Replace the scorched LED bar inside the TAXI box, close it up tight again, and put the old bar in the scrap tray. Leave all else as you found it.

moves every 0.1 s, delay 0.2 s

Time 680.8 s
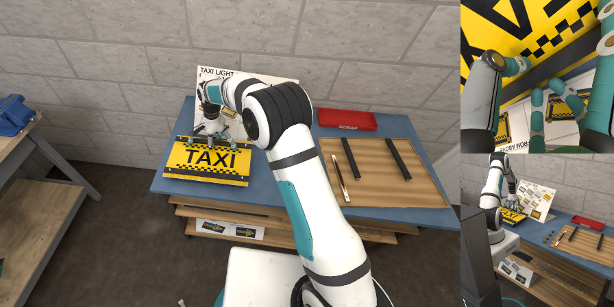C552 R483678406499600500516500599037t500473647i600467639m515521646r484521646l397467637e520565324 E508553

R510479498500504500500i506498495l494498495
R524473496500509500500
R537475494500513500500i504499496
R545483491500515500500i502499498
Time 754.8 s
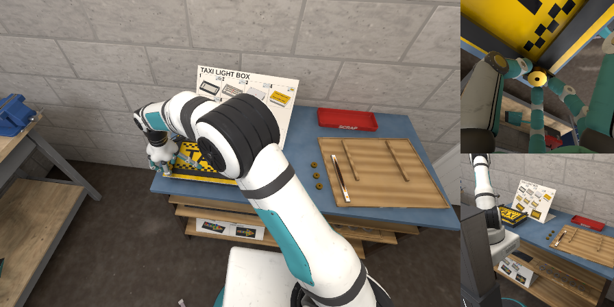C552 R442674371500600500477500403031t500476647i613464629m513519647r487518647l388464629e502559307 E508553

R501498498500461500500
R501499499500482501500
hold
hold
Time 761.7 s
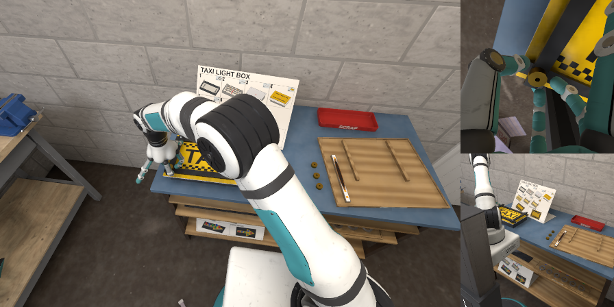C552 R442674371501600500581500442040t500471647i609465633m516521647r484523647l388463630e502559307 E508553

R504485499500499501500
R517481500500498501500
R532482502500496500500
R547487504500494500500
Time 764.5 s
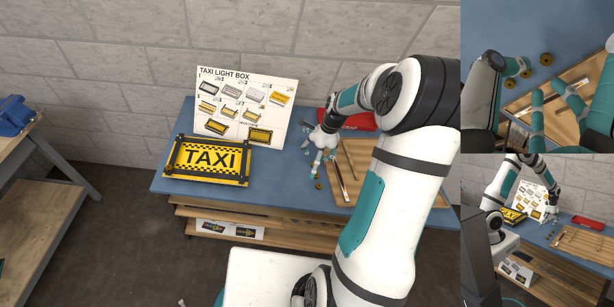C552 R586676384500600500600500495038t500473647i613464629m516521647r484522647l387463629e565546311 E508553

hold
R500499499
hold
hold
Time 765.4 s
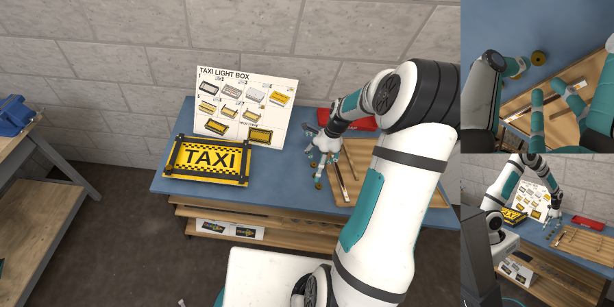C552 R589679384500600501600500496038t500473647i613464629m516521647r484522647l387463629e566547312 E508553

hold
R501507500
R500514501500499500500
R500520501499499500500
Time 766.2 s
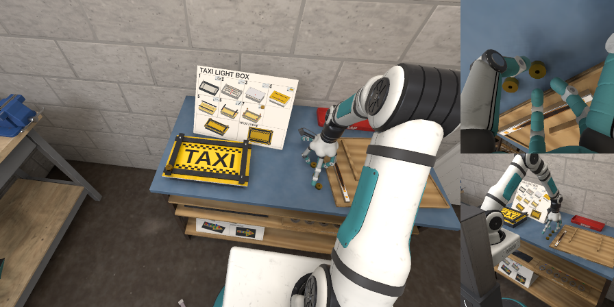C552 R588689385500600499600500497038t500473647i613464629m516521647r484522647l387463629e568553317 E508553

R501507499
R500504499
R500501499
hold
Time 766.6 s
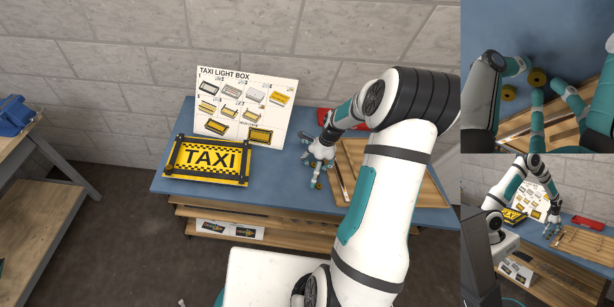C552 R588692385500600500600500497038t500474647i613464629m516522647r484522647l387463629e568554319 E508553

hold
Rt500504500m498497500r502497500
Rt500505500m496494500r504494500
Rt500506500m497496500r506492500
Rt500505500m497496500r503496500
Rt500505500m497496500r503496500
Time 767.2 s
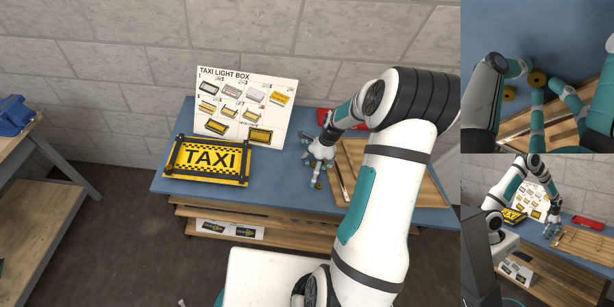C552 R588692385500600500600500497027t500478647i613464629m513518647r488517647l387463629e568554319 E508553

Rt500503499m499498499r501498499
Rt500508495i496501503m496495496r504493495l504501504
Rt500513492i494502505m493491494r507489493l506502505
R500497499t500514492i494502505m493491494r508488493l506502505
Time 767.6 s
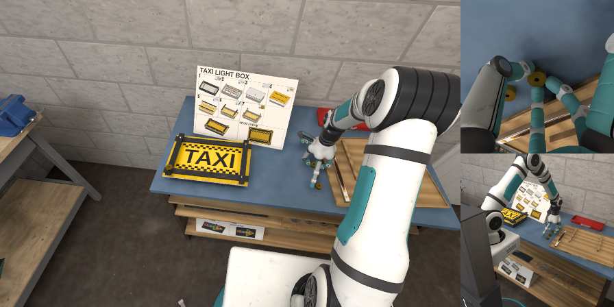C552 R588692385500600500600500497022t500481646i612464630m511515646r489515646l388464629e568554319 E508553

R500491499500499499500i494502505l506502505
R494482500500491499500i494502505l506502505
R485475501500479500500i494502504r507489493l506502505
R477467504500468500500i494502504l506502504
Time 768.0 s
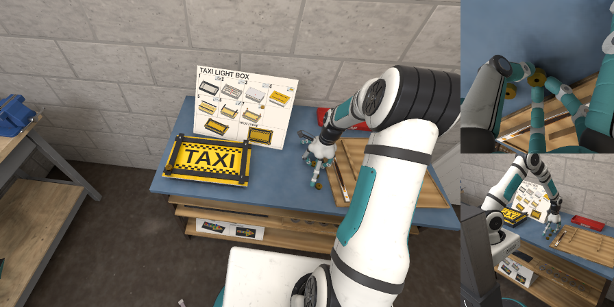C552 R587689385501600500600499503020t500482646i604466636m511515646r490515646l395466636e567553317 E508553

R471462505500459500500i493502504l506502504
R467461506500455501500i493502504
R464466507499455501500i493502504l505502503
R463474507499457500500i494502503l504501502
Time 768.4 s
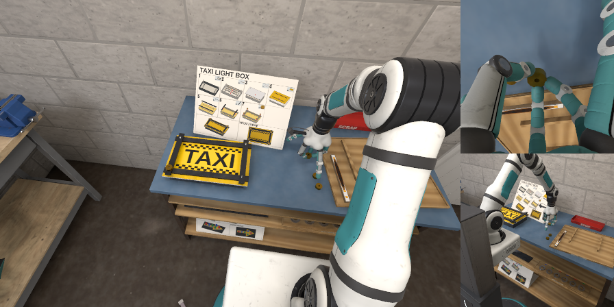C552 R576674388501600500583499556020t500482646i596469641m511515646r490515646l402468641e560545311 E508553

R464483507500462500500i495502503
R468490506500467501500l503501501
R471495505500472501500r506488493l503501501
R473497505500475500500l503501502
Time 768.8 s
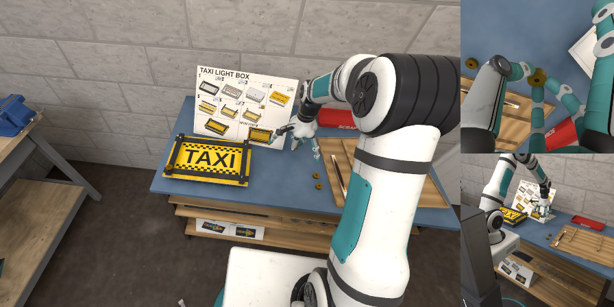C552 R560666391501600500539500592020t500482646i590471645m511514646r490515646l407470643e553543309 E508553

R474498505500476500500
R474498504500476501500
R473498504500477501500
R473498505500477501500l500500499
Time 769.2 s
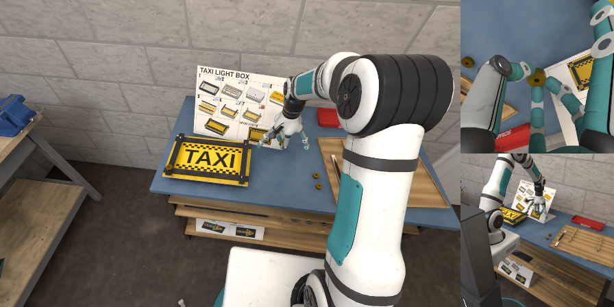C552 R549665394501600500503500600020t500482646i589471645m511514645r490514646l409471645e549544310 E508553

R474498505500476500500
R474498504500476500500
R474497504500476501500l501500500
R474497505500476501500
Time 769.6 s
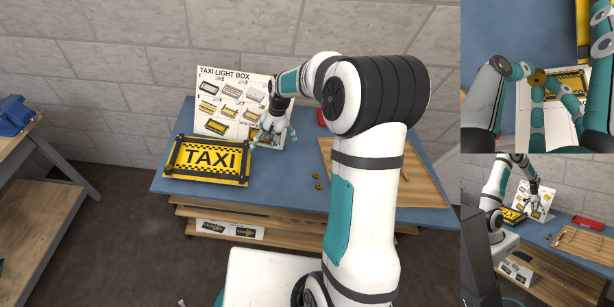C552 R537665396501600500468501595020t500482646i589471645m511514645r490514646l410471644e544545312 E508553

R474498505500476500500
R474499504500477500500
R473498504500477501500
R476497504501478501500
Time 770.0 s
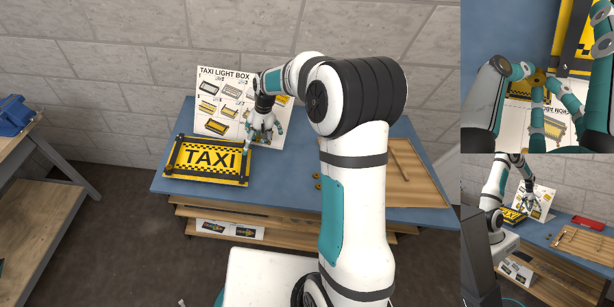C552 R525664399501600499437501578020t500482646i589471645m511514645r490514646l411471645e540547314 E508553

R481498503501482500500
R488498502500488500500
R495498500
hold
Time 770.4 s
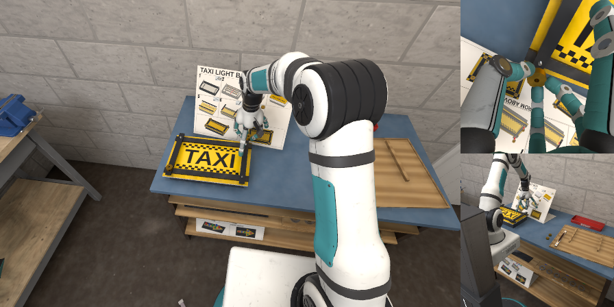C552 R517664401500600500419501558020t500482646i589471645m511514645r490514646l411471645e536549315 E508553

hold
hold
hold
R501506498
R501514497
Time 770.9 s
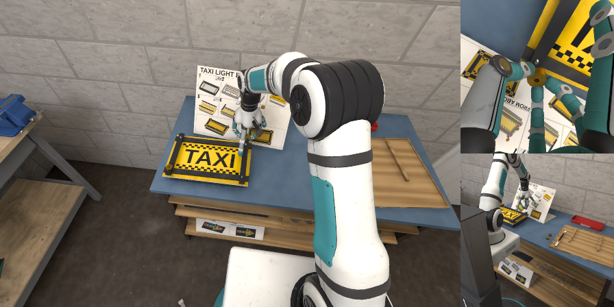C552 R516664401500600500418500558020t500482646i589471645m511514645r490514646l411471645e536549315 E508553

R501518497
R501517497501500500500
R501512497m493493495
R501507498
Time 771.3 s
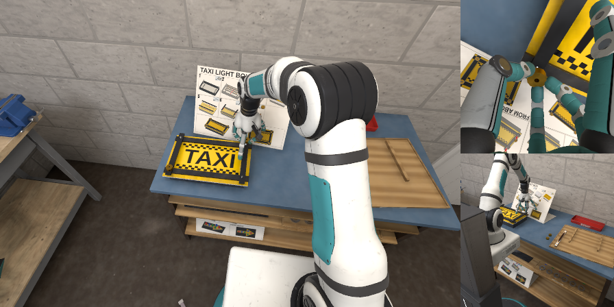C552 R516671400500600500418500558020t500482646i589471645m511514645r490514646l411471645e535551317 E508553

R501504499
R501503499
hold
hold
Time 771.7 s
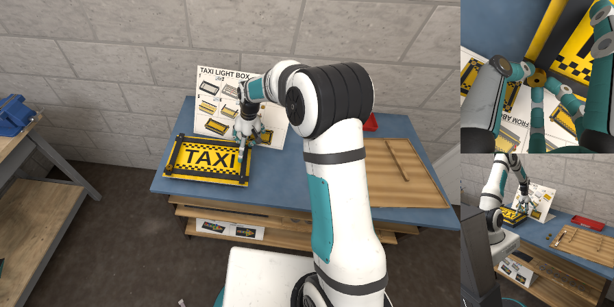C552 R516673400500600500418500558020t500482646i589471645m510515645r490514646l411471645e535552318 E508553

R501498499
R501492499
R501486499
R502481498
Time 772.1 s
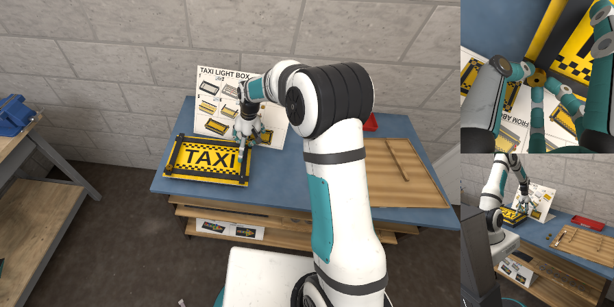C552 R516672400500600500418500558020t500482646i589471645m510515645r490514646l411471645e535551317 E508553

R502482498m495493496r508488492
R501486499499501501500
R501492499
R501496499500500500500
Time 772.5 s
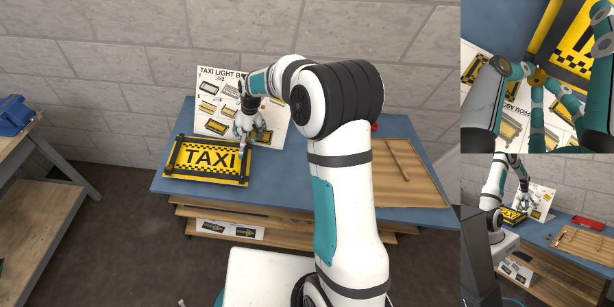C552 R517666400500600500419500558020t500482646i589471645m510515645r490514646l411471645e536549315 E508553

hold
hold
R500505499
R500512499
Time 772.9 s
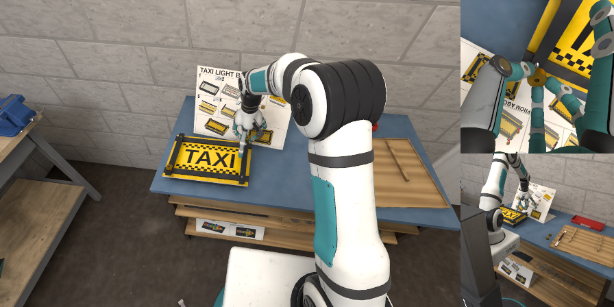C552 R517665400500600500419500558020t500482646i589471645m510515645r490515646l411471645e536549315 E508553

R500516499
R500515499501499500500
R500511499
R501506498
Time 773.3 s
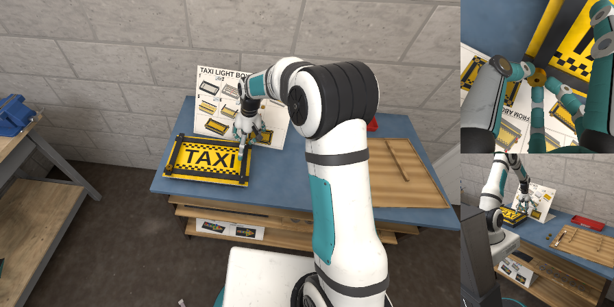C552 R516671400500600500418500558020t500482646i589471645m510515645r490515646l411471645e535551317 E508553

R501504498
R501503499
hold
Rr506488493
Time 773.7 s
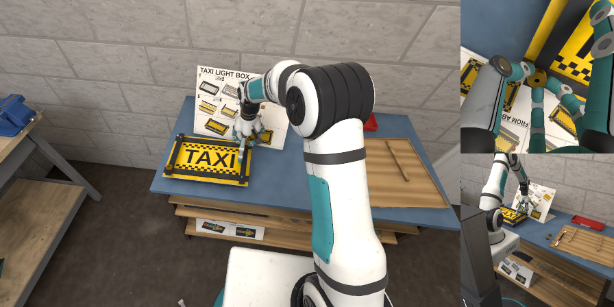C552 R516673400500600501418500557020t500482646i589471645m511514645r490514645l411471645e535552318 E508553

hold
hold
R501499500
R501496502
R501498502
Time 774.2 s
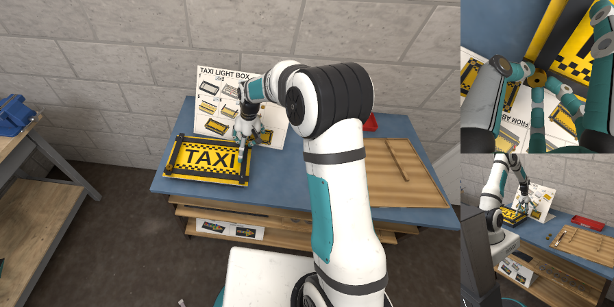C552 R516673400500600501418500557020t500482646i589471645m511514645r490514645l411471645e535552318 E508553

R501501500
R501502498
R501502498
hold
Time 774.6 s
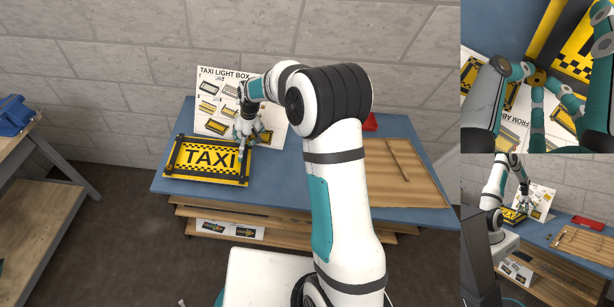C552 R516673401500600500418500557020t500482646i589471645m510515645r490514646l411471645e535552318 E508553

hold
R501501499500508500500
R501501499500518500500
R501501498500533500500
R501501498500545500500
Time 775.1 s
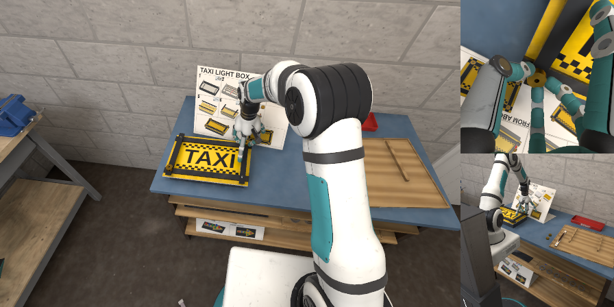C552 R516674401500600501423500564020t500482646i589471645m511515645r490515646l411471645e535552319 E508553

R501501498500552501500
R500501498500553501500
R500501498499553500500
R500501498499553500500
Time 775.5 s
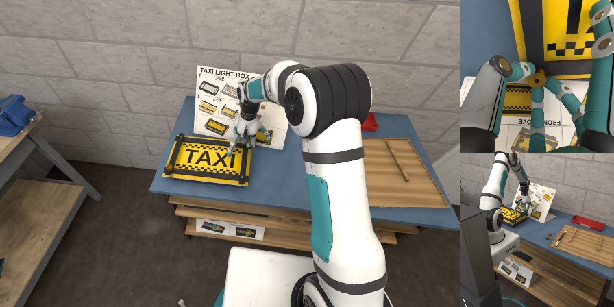C552 R516674401500600501478499598020t500482646i589471645m511515645r490515646l411471645e535552318 E508553

R501501498500554500500
R501501498500554501500
R500501498500553501500
R500501498500553500500r506486492
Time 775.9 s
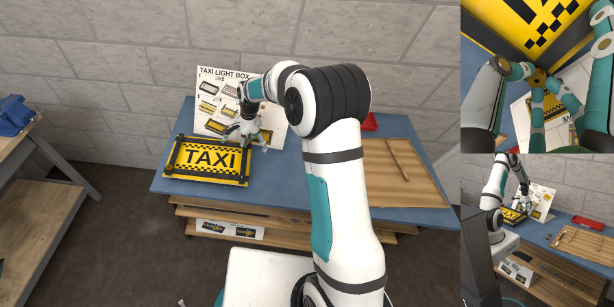C552 R516674401500600500553500585020t500482646i589471645m511515645r490515646l411471645e535553319 E508553

R500501498500553500500
R500501498500550500500
R500501498500532500500
R500501498500512500500
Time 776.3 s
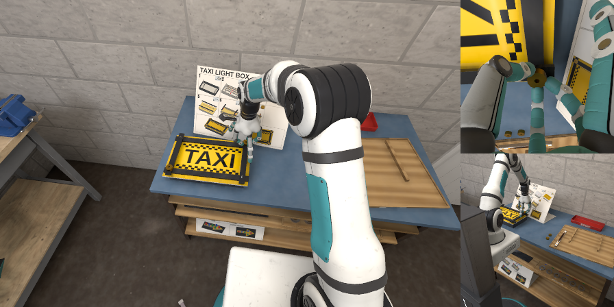C552 R516674401500600500597500524020t500482646i589471645m511515645r490515646l411471645e535553319 E508553

hold
hold
R500500498500498500500t500506497m497496498r503493497
R500499498500493500500t500499500m500499500r500499500
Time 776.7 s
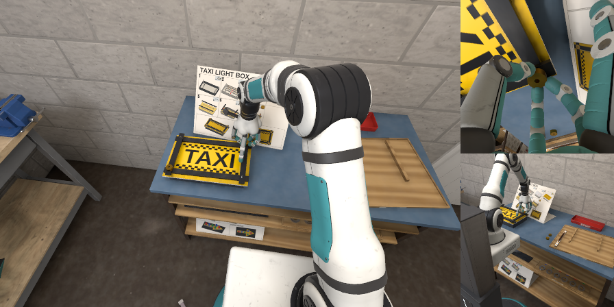C552 R516674401500600500600500505020t500482646i589471645m511515646r490515646l411471645e535553319 E508553

R500499498500477500500m500501500r500501500
R500499498500461500500
R500499498500453500500t500500499m501500499r500501499
R501499499500451501500t500499500i502499499m501500499r500501499l498500499
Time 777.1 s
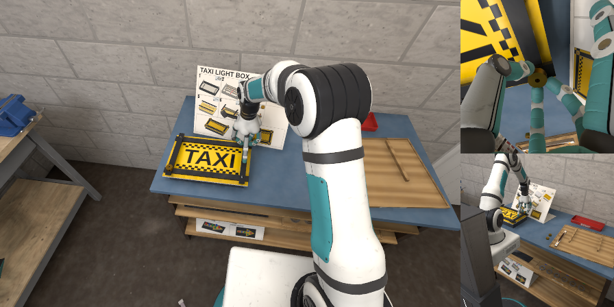C552 R516674400501600500593499536024t500480646i589471645m511517646r489516646l411471645e535552318 E508553

R501499499500451501500t500498500m501500499r499501499
R501499499500451500500m501500499
R501498499500451500500m501500500r499501500
R501499499500451500500r500501500
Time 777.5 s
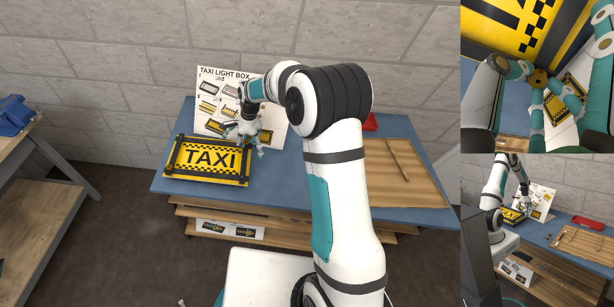C552 R516674400500600500546500589027t500479646i591471645m512518645r488517645l409471644e535552318 E508553

R501499499500451500500
R501499499500450500500i504499498l496498498
R500499499500451500500t500499501i513496492m500501501r499500501l487495493
R501499499500451500500t500498501i515495490r499501501l485495491
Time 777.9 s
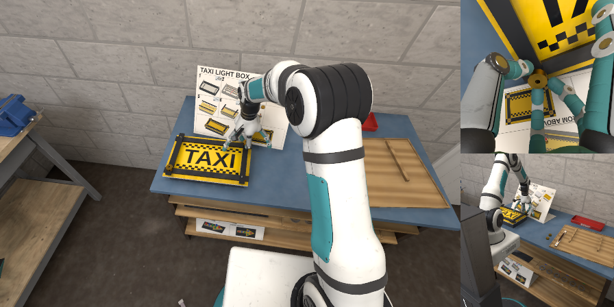C552 R516674400500600500475500597028t500479646i592470644m513518646r488518646l408470643e535552318 E508553

R501499499501451500500i513496491l487496491
R501499499501454500500i510496492l490497492
R501498499500471500500i507498494
Rl496499496
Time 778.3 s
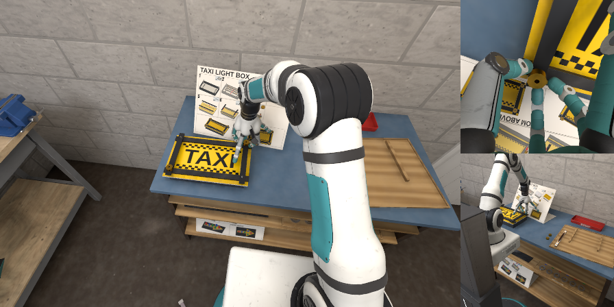C552 R516674400500600500418500557030t500477646i608465633m513519647r487519646l392465633e535552318 E508553

R501499499500499500500i502499498
hold
Rm501500500
hold
Rt500503500m498497500r501497500
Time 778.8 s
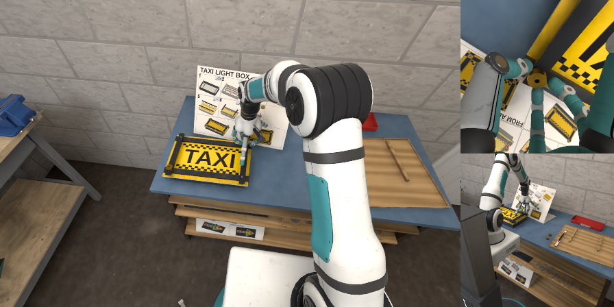C552 R517674400500600500413500549031t500477646i612463629m514519647r487519646l388464629e535552318 E508553

Rt500505500m497496500r502496500
R500499499500502500500t500505500m497496500r503496500
R500499499500503500500t500504500m497496500r503496500
R501499499500507500500t500504498i499501501m497497498r503497498l501500501
R501500499500513500500t500510494i495502505m495493495r505493495l503501503
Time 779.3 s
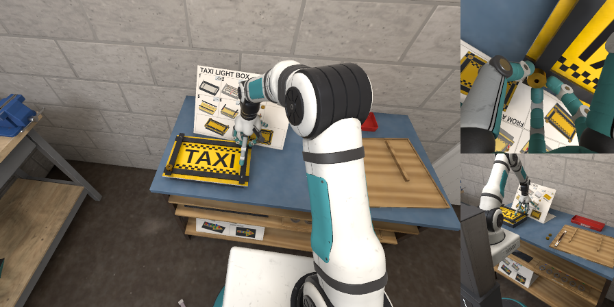C552 R516674401500600500414500551023t500481647i612463629m511515647r488516647l388464629e535552319 E508553

R501500499500525500500t500515491i494502505m492490492r507489492l505502504
R501499499500540500500t500514492i494502505l506502505
R501498499500550500500t500514492i494502505m492490494l506502505
R501498499501554500500i494502505l506502505
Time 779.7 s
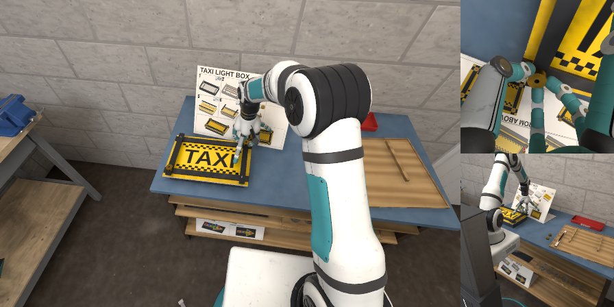C552 R516674401500600500438500579020t500482646i606465635m511514646r490515646l392465633e535553319 E508553

R501499498501555500500i494502504r506489494l506502504
R501498498500554501500i495501503l506502504
R501498499500554501500i497501502m492490493l507502504
R501499499500554500500i495502503l507502504
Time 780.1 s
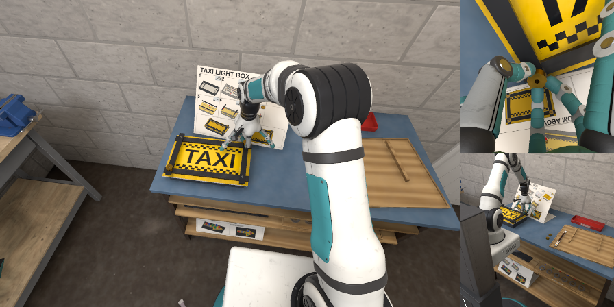C552 R516674400500600500513500599020t500483646i599468640m511515646r489516646l400468639e535552318 E508553

R501499498500554500500l506502504
R501499498500555500500l505502503
R501498498500555500500i497501502l505502503
R501499498500554500500
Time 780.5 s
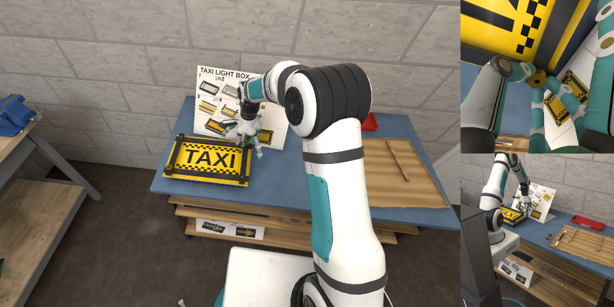C552 R516674400500600500581500559020t500483646i595469643m511514646r490515646l407470643e535553318 E508553

R501499498500542500500
R501498498500521500500
hold
hold
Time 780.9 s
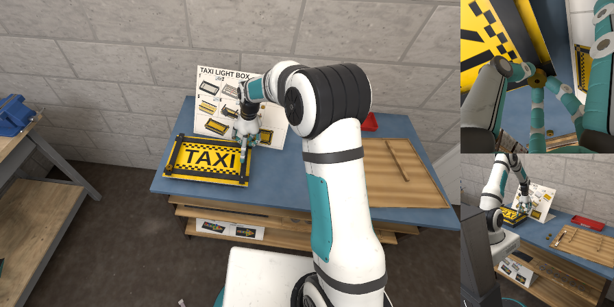C552 R517674400500600500600500505020t500482646i593470644m511514646r490515646l410471645e535553318 E508553

R501498498500498501500t500510494i500500499m494492495r504491495
R501498498500493501500t500504498i500500499m498497498r501497498
R500498498500476500500t500499500i501500500m500501500r500501500
R500498498500459500500i501500500r500501500
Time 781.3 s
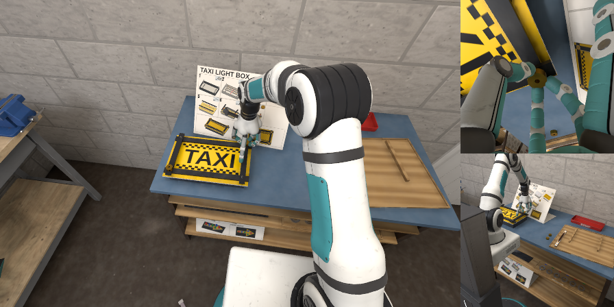C552 R517674400500600500600500508021t500482646i592470644m511515646r489515646l410471645e535552318 E508553

R501499499500452500500t500499500m501500500r500501500
R501499499500451500500r500501500
R500499499500450500500t500498499m502501499r499502499
R500499499500450500500
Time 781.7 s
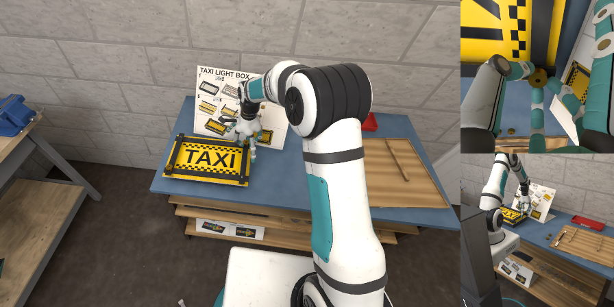C552 R516674400500600500574500567025t500480646i593470644m513517647r488517646l410471645e535553319 E508553

R501499499500451500500t500498500r499501500
R501499499500451500500
R501499499500451500500i508497495l490497495
R501499499500451500500t500499501i512496492l487495492
